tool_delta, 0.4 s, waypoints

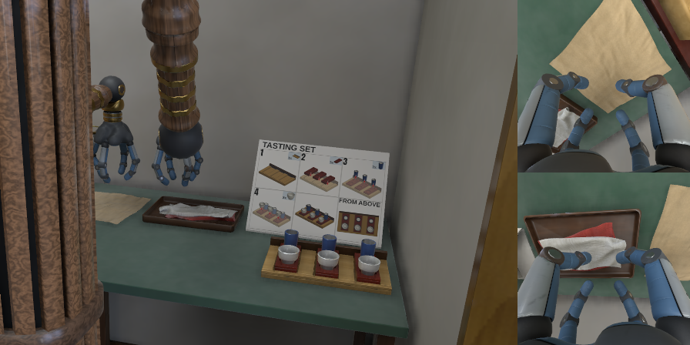R -233 491 1543, 7 100 -2, -55 5 83, 68, tips 0 -44 179, 44 0 179, 0 44 179, -44 0 179. L -452 497 1565, 1 100 1, -98 0 18, 68, tips 0 44 179, 50 0 179, 0 -44 179, -50 0 179. Base. Camera 617, 2 28 96, 100 -6 0

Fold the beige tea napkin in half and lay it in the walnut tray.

R539525498502498500501t500499500i500500500m500500500r499500500 L502535499500501478496t500499500i493500500m500502500r507500500 B500500500
